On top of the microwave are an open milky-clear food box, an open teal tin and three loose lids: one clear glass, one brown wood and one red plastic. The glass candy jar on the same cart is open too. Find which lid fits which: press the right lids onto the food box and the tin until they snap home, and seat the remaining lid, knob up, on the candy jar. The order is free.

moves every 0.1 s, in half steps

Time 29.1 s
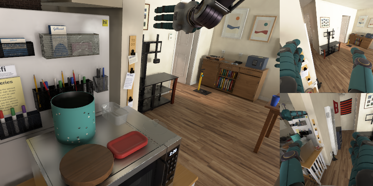C523 R717540502410507543544520588202t500381732i537616735m500616735r463616735e790444400 L551500500492508599600501508202t500620732i537383734m500383734r463383734e602429333

R500496497 L501496496t500499500i500501500m500501500r500501500
L492512479498492493500t500494500i500506500m500506500r500506500
L479534454492480482500t500488500i500512500m500512500r500512500
R501498496 L481538450493478480500t500489500i500511500m500511500r500511500
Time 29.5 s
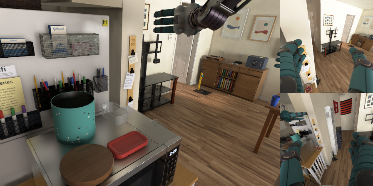C523 R716540502410507543543520588202t500381732i537616735m500616735r463616735e790444399 L548505495484512598598493517189t500611732i537393735m500393735r463393735e604429330

L491518468497488489500t500491500i500511500m500511500r500511500
Lt500493500i500511500m500511500r500511500
Lt500494500i500511500m500511500r500511500
L500498503t500494500i500511500m500511500r500511500
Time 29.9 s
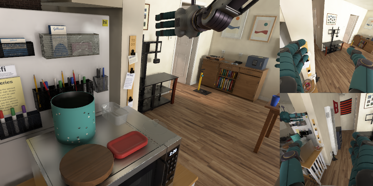C523 R717540502410507543544520588202t500381732i537616735m500616735r463616735e790444400 L548506493482513597598491520167t500602733i537406735m500406735r463406735e605429328

R500496497 Lt500493500i500511500m500511500r500511500
Lt500492500i500511500m500511500r500511500
Lt500491499i500511500m500511500r500511500
Lt500491499i500511500m500511500r500511500
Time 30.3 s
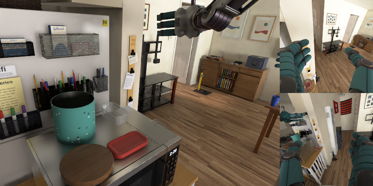C523 R717540502410507543544520588202t500381732i537616735m500616735r463616735e790444399 L548506493482513597598491520144t500592732i537420735m500420735r463420735e605429328

Lt500491499i500510500m500510500r500510500
Lt500490500i500505500m500505500r500505500
Lt500489500i500503500m500503500r500503500
L501496496t500489500
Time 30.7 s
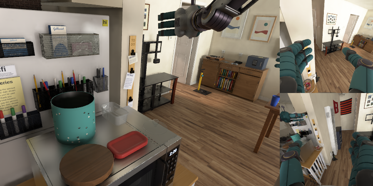C523 R717540502410507543544520588202t500381732i537616735m500616735r463616735e790444400 L548506493482513597598491520126t500581732i537427735m500427735r463427735e605429328

Lt500497500i500503500m500503500r500503500
Li500501500m500501500r500501500
Lt500497500
L496500496499498499500t500491500i500504500m500504500r500504500
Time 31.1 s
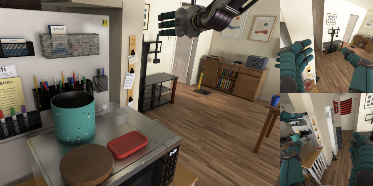C523 R717540502410507543544520588202t500381732i537616735m500616735r463616735e790444399 L548506493482513597598491520121t500578732i537428735m500428735r463428735e605429328

L474514493494494495500t500497500i500500499m500500499r500500499
L451530488491488489500t500494500i500503500m500503500r500503500
L431546483488482484500t500501500i500498500m500498500r500498500
L420554478485476481500
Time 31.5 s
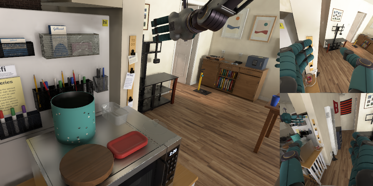C523 R717540502410507543544520588202t500381732i537616735m500616735r463616735e790444399 L537514491474522594594484530115t500573732i537430735m500430735r463430735e604429330

L411560470482472481500
L410564462481470480500e499492537
L410566453481468477500e499492540
L413566447480468474500e498492538
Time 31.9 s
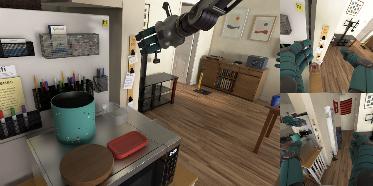C523 R717540502410507543544520588202t500381732i537616735m500616735r463616735e790444399 L518529483461539584583474550117t500574732i537429735m500429735r463429735e603428336

L417566443482466475500e496494537
L419566437482464475500e496494540
L424566428482464475500e499494543
L429564424482464473500
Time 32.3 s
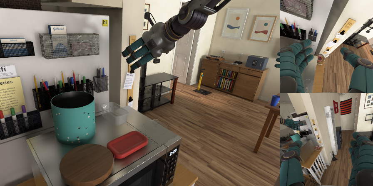C523 R717540502410507543544520588202t500381732i537616735m500616735r463616735e790444399 L502544470453556568563468571117t500574732i537429735m500429735r463429735e600427342

L434564418482462473500
L441562414483460471500
L448562406483458471500
L453560403485458472500
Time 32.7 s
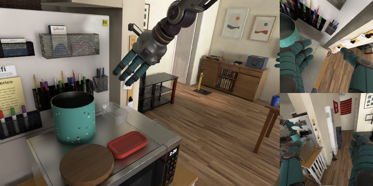C523 R717540502410507543544520588202t500381732i537616735m500616735r463616735e790444399 L491559452451573547534466588117t500574732i537429735m500429735r463429735e599427350

L460562399484458470500
L467562394484456470500
L477562395486454468500
L485564392486454468500
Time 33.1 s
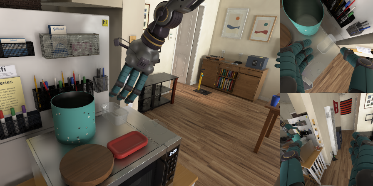C523 R717540502410507543544520588202t500381732i537616735m500616735r463616735e790444399 L485573432459587526497470595117t500574732i537429735m500429735r463429735e595427359

L497562397487454469500
L507562401487454469500
L515562406487454469500
L521564411489456468500
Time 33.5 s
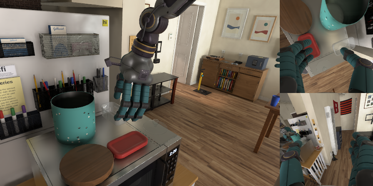C523 R717540502410507543544520588202t500381732i537616735m500616735r463616735e790444399 L488586412474596508461482590117t500574732i537429735m500429735r463429735e588430365

L527564417489458468500
L529560426489460471500
L528550442492466476500
L526538456495474482500
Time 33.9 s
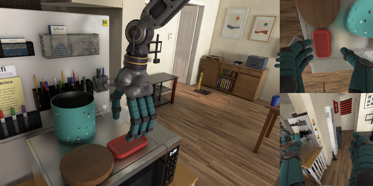C523 R716540502410507543544520588202t500381732i537616735m500616735r463616735e790444399 L494599398493600498436497577117t500574732i537429735m500429735r463429735e578435371

L517518475495486490500
hold
hold
hold
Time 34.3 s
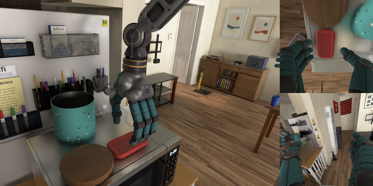C523 R717540502410507543544520588202t500381732i537616735m500616735r463616735e790444399 L495600396496600496433500574117t500574732i537429735m500429735r463429735e576437373

hold
hold
L503496494
L504494493
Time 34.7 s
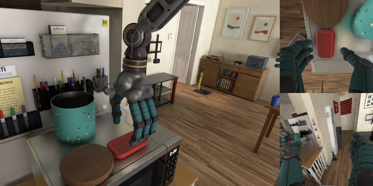C523 R716540502410507543544520588202t500381732i537616735m500616735r463616735e790444399 L495600396496600496433500574117t500574732i537429735m500429735r463429735e576437373

hold
hold
hold
hold
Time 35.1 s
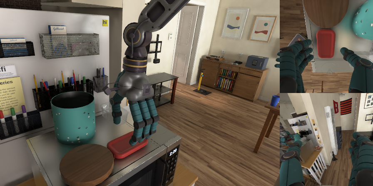C523 R717540502410507543544520588202t500381732i537616735m500616735r463616735e790444399 L495600396496600496433500574117t500574732i537429735m500429735r463429735e576437373

L503516500
L506538500
L507554501
L506556500
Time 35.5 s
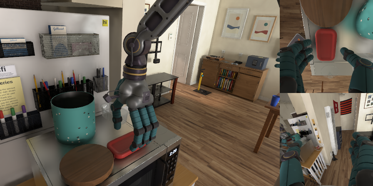C523 R717540502410507543544520588202t500381732i537616735m500616735r463616735e790444399 L496609396496600496433500574117t500574732i537429735m500429735r463429735e572439375

L504550498501500501500
L503540497
L503520497
hold
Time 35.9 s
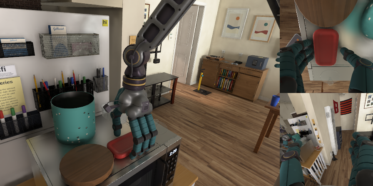C523 R716540502410507543544520588202t500381732i537616735m500616735r463616735e790444399 L496616396496600497433500574117t500574732i537429735m500429735r463429735e568443379

hold
Lt500497500i500503500m500503500r500503500
Lt500492500i500508500m500508500r500508500
Lt500488500i500512500m500512500r500512500
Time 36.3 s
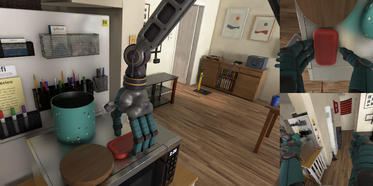C523 R717540502410507543544520588202t500381732i537616735m500616735r463616735e790444399 L496616396496600497433500574108t500570732i537433735m500433735r463433735e568443379

Lt500488500i500512500m500512500r500512500
Lt500488500i500511500m500511500r500511500
Lt500497500i500501500m500501500r500501500
Lt500486498i500505499m500505499r500505499
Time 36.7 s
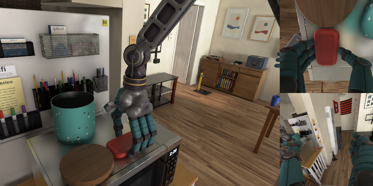C523 R717540502410507543544520588202t500381732i537616735m500616735r463616735e790444399 L496616396496600497433500574094t500564732i537441735m500441735r463441735e568443379

Lt500474495i500511498m500511498r500511498
Lt500469494i500515498m500515498r500515498
Li500515498m500515498r500515498
Lt500469494i500518498m500518498r500518498
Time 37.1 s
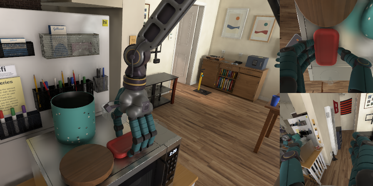C523 R717540502410507543544520588202t500381732i537616735m500616735r463616735e790444399 L496616396496600497433500574091t500561732i537441734m500441734r463441734e568443379

hold
hold
hold
L503474500500512500500
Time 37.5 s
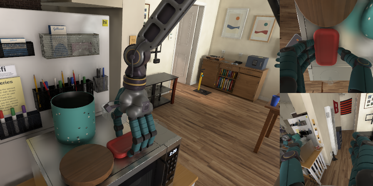C523 R717540502410507543544520588202t500381732i537616735m500616735r463616735e790444399 L496616396496600497433500575091t500561732i537442735m500442735r463442735e568443379

L505448507500528500500
L507424528500544500500
L514418550500554500500
L516422574500560500500
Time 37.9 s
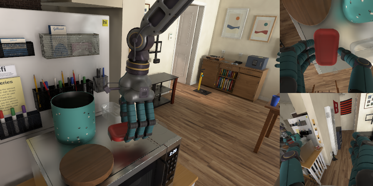C523 R717540502410507543544520588202t500381732i537616735m500616735r463616735e790444399 L498602404495600498461499592091t500561732i537442735m500442735r463442735e575437374

L514432586500560500500
L509442594499560499500
L502450596499560499500
L485460597501560499500
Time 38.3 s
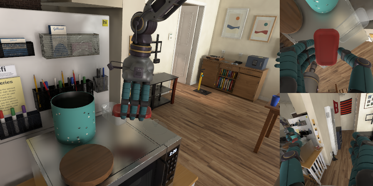C523 R716540502410507543544520588202t500381732i537616735m500616735r463616735e790444400 L498591423494600500504501600091t500561732i537442735m500442735r463442735e579436374

L468472595501560499500
L444488585501560499500
L429504578503560500500
L418518569503560500500
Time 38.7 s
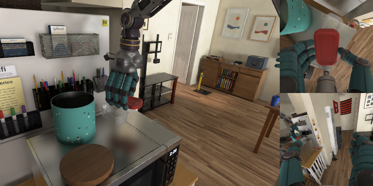C523 R717540502410507543544520588202t500381732i537616735m500616735r463616735e790444399 L486589441496600502546500589091t500561732i537442735m500442735r463442735e570442384

L419526562503558503500
L438532544503550503500
L460534526504538504500
L483522509504520504500
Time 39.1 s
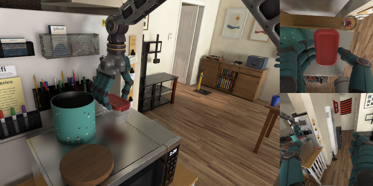C523 R716540502410507543544520588202t500381732i537616735m500616735r463616735e790444399 L474597450498600503573499569091t500561732i537442735m500442735r463442735e558454392

L497506500
hold
hold
L508508500496500510500
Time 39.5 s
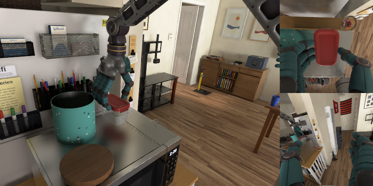C523 R717540502410507543544520588202t500381732i537616735m500616735r463616735e790444399 L475597450496600504573500568091t500561732i537442735m500442735r463442735e558454392

L513518504491500516500
L516520506487498518500
L513510504487498515500
L509506502489500512500
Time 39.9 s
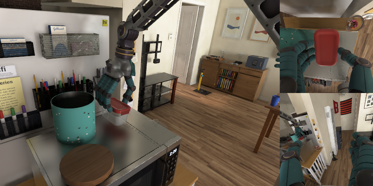C523 R716540502410507543544520588202t500381732i537616735m500616735r463616735e790444399 L476601451486599495572514568091t500561732i537442735m500442735r463442735e561453396

L506506500492500509500
L503508497
L500508497
L497508494
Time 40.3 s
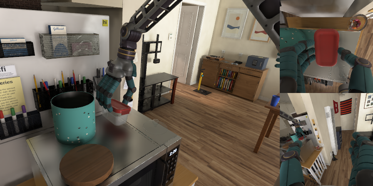C523 R717540502410507543544520588202t500381732i537616735m500616735r463616735e790444399 L476602451484598492572517568091t500561732i537442735m500442735r463442734e562453399

L495508490
L494506489506500500500
L492504488507500498500
L492506485510502495500
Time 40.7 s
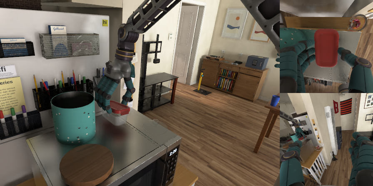C523 R717540502410507543544520588202t500381732i537616735m500616735r463616735e790444399 L475603450486599494572514568091t500561732i537442735m500442735r463442734e561454398

L492508488511502491500
L492512488514500488500
L494514489515500489500
L495514490511500494500
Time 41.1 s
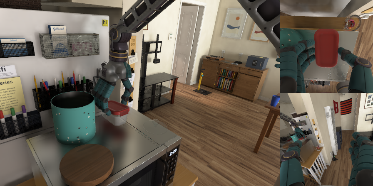C523 R717540502410507543543520588202t500381732i537616735m500616735r463616735e790444399 L474604449495600503573502569091t500561732i537442735m500442735r463442734e557456394

L498516493507500498500
hold
hold
hold
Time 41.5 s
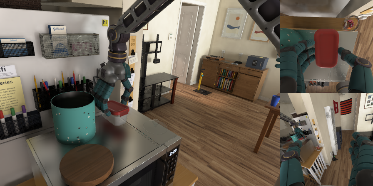C523 R717540502410507543543520588202t500381732i537616735m500616735r463616735e790444399 L474604449495600504573501569091t500561732i537442735m500442735r463442734e556456393

hold
L500506494
L500500494
L500494497
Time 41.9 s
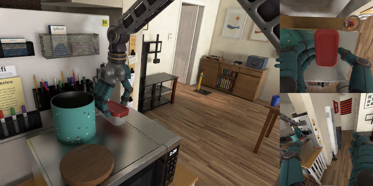C523 R716540502410507543544520588202t500381732i537616735m500616735r463616735e790444399 L474605449495600504573501569091t500561732i537442735m500442735r463442735e556456393

L501486496
L507488493e495500493
L508492491
L507500493
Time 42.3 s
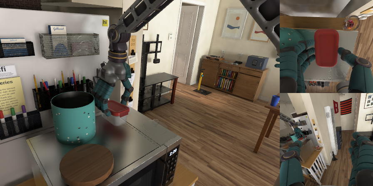C523 R717540502410507543544520588202t500381732i537616735m500616735r463616735e790444399 L474604448495600504573501569091t500561732i537442735m500442735r463442735e557455391

L504504496
L503508497
L501506499
L501504499
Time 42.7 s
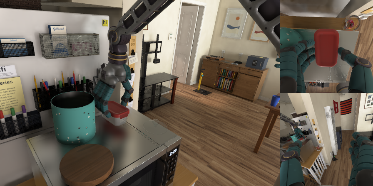C523 R716540502410507543544520588202t500381732i537616735m500616735r463616735e790444399 L474606448494600505573501569091t500561732i537442735m500442735r463442735e556456391

L503504497
hold
hold
hold
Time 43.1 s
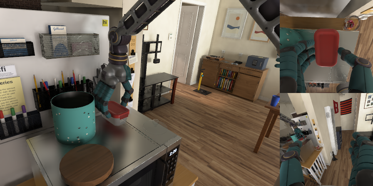C523 R717540502410507543544520588202t500381732i537616735m500616735r463616735e790444399 L475606448494600505573501569091t500561732i537442735m500442735r463442735e556456391

L501504499
L501508499
L501512499
L503512497
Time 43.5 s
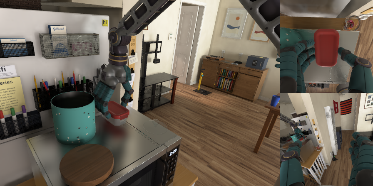C523 R717540502410507543544520588202t500381732i537616735m500616735r463616735e790444399 L475607448494600505573501569091t500561732i537442735m500442735r463442735e556456392

L501512499497500497500
hold
hold
L501502499
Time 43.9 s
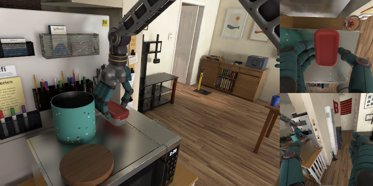C523 R717540502410507543544520588202t500381732i537616735m500616735r463616735e790444399 L475607448494600505573501569091t500561732i537442734m500442735r463442735e556456392

L501496499t500476496i500513498m500513498r500513498
Lt500492499i500504499m500504499r500504499
L503498497t500501500i500499500m500499500r500499500
Lt500501500m500499500r500499500
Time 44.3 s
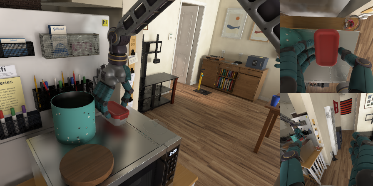C523 R716540502410507543544520588202t500381732i537616735m500616735r463616735e790444399 L475607448495600505573501569094t500563732i537440734m500440734r463440735e556456392

Lt500502500i500499500m500499500r500498500
Lt500502500i500498500m500498500r500498500
Lt500505500i500494500m500494500r500494500
Lt500507500i500493500m500493500r500494500
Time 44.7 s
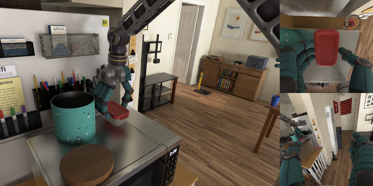C523 R716540502410507543544520588202t500381732i537616735m500616735r463616735e790444399 L475607448495600504573501569101t500566732i537437734m500437734r463436735e555456392

L503494497t500505500i500495500m500495500
Lt500502500
L503492497500502500500
L510474495500510503500
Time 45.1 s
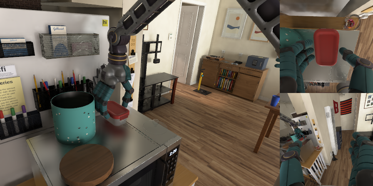C523 R717540502410507543544520588202t500381732i537616735m500616735r463616735e790444399 L475606448495600504573501568108t500569732i537433734m500433734r463434735e556456392

L524456492497522506500
L562448483495536512500
L599454474492546515500t500497500i500503500m500503500r500503499
L624466467491552516500t500491500i500509500m500509500r500508499
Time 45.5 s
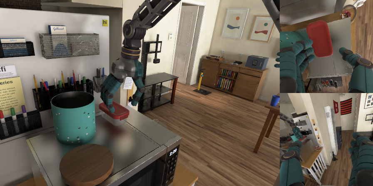C523 R716540502410507543543520588202t500381732i537616735m500616735r463616735e790444399 L488598445487599503589510545105t500568732i537435734m500435734r463435735e566445386

L630476464491554516500t500488500i500512500m500512500r500512500
L631488463489554515500t500488500i500512500m500512500r500512500
L627492462489554512500t500488500i500512500m500512500r500512500
L624498465488552510500t500488500i500512500m500512500r500512500
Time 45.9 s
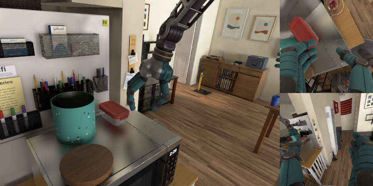C523 R717540502410507543543520588202t500381732i537616735m500616735r463616735e790444400 L514595438475597505597525506077t500554732i537449734m500449735r463449734e584433373

L616506465488548510500t500488500i500512500m500512500r500512500
L587520473490538508500t500488500i500512500m500512500r500512500
L553530483493528505500t500499500i500501500m500501500r500500501
L521526492496514499500t500493498i500503499m500504499r500503499
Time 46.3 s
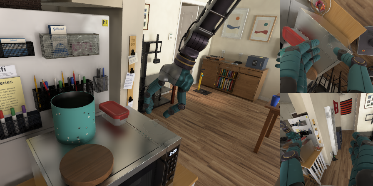C523 R717540502410507543543520588202t500381732i537616735m500616735r463616735e790444400 L530599434469595508592532479057t500545732i537459734m500459735r463459735e591429367

Lt500498500i500502500m500502500r500502500
Lt500496500i500504500m500504500r500505500
L501496496t500497501i500504501m500503501
Lt500498500i500501500m500501500r500501500
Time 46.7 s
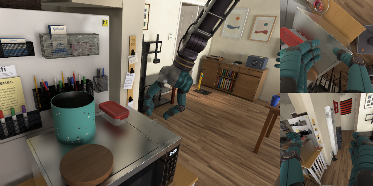C523 R717540502410507543544520588202t500381732i537616735m500616735r463616735e790444399 L530600434471595507593530479049t500540732i537463735m500463735r463463735e590429367

L503496497500500500500t500487496i500507498m500507498r500507498
L500498497t500498500i500501500m500501500r500501500
L498508496t500495499i500503499m500503499r500503499
L497518492499500499500t500504502i500497501m500498501r500498501
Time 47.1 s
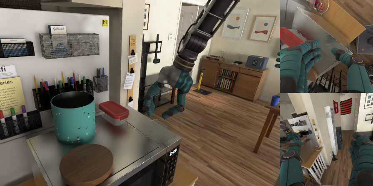C523 R717540502410507543544520588202t500381732i537616735m500616735r463616735e790444399 L530602433471595507593530479040t500535730i537466734m500466734r463466734e590430368

L497524492i500498501m500498501
L498524496i500498501m500498501
L501526496
L501524496r500499500
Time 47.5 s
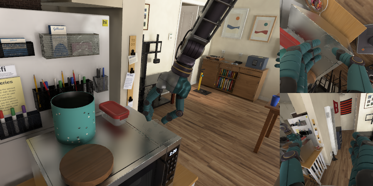C523 R717540502410507543544520588202t500381732i537616735m500616735r463616735e790444399 L529608433471596506593529479044t500538732i537464735m500465735r463465735e586432372

L501524496
L503520497
L503512497
hold
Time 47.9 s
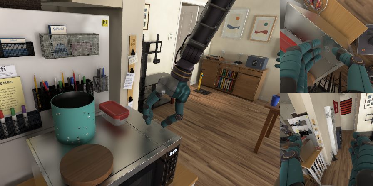C523 R717540502410507543544520588202t500381732i537616735m500616735r463616735e790444399 L529612433471596506593530479044t500538732i537464735m500465735r463464735e583433375

hold
Lt500498500i500503500m500503500r500503500
Lt500492500i500509500m500509500r500508500
Lt500489500i500512500m500512500r500512500
